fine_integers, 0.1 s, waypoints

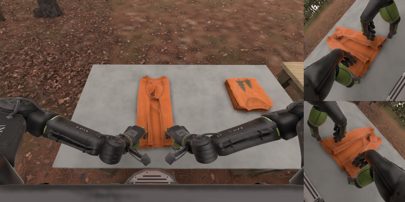R 284 -89 45, -4 6 -100, 92 40 -1, 41, tips 15 19 124, 21 75 125, 4 74 125, -13 75 122, -27 77 109. L 284 53 43, -3 -5 -100, -91 41 0, 42, tips 15 -18 124, 21 -75 125, 4 -75 125, -13 -76 122, -28 -78 110. Base. Head 0 55. Camera 94 0 647, 57 0 -82, 0 -100 0
28373,-8917,4532,-16884,-25659,-464,4088,1490,1861,12439,2119,7470,12529,398,7427,12525,-1265,7482,12177,-2717,7692,10936,28439,5281,4319,16842,-25938,410,4195,1518,-1839,12408,2127,-7541,12523,394,-7527,12540,-1259,-7634,12198,-2788,-7816,10960,0,0,0,5,9584

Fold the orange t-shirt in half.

28291,-8976,4342,-16703,-25795,-468,4011,1480,1904,12436,2122,7461,12530,395,7422,12528,-1268,7512,12176,-2751,7719,10935,28390,5301,4127,16844,-25935,408,4216,1454,-1972,12411,2122,-7503,12521,399,-7439,12532,-1251,-7472,12197,-2779,-7753,10957,43,-1,0,9,9545
